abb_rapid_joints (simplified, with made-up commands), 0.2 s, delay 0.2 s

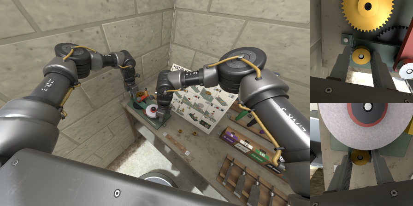R joints 98 -10 -118 84 -61 12 -73, 484 46 67, -1 0 -100, 98 -20 -1, 33. L joints 95 24 -117 67 -68 13 -80, 629 292 67, 0 0 -100, -56 -83 0, 33. Torso joints 779. Base. Camera 126 17 622, 64 14 -76, 21 -98 0
T_ROB_R: MoveAbsJ [98.4,-10.5,-117.8,83.7,-61.3,11.6,-73.4], v10, fine, tool0;
T_ROB_R: g_MoveTo 32.9;
T_ROB_L: MoveAbsJ [94.5,24.4,-117.2,66.7,-68.2,13.5,-80.2], v10, fine, tool0;
T_ROB_L: g_MoveTo 32.9;
Set_torso [779.1];
Set_base [0.0,0.0,0.0];

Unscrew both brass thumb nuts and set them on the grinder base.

T_ROB_R: MoveAbsJ [93.3,-8.9,-109.2,82.1,-70.8,5.7,-26.8], v200, fine, tool0;
T_ROB_L: MoveAbsJ [98.5,22.9,-127.3,69.8,-60.2,18.4,-125.1], v300, fine, tool0;
Set_base [0.1,0.0,0.0];
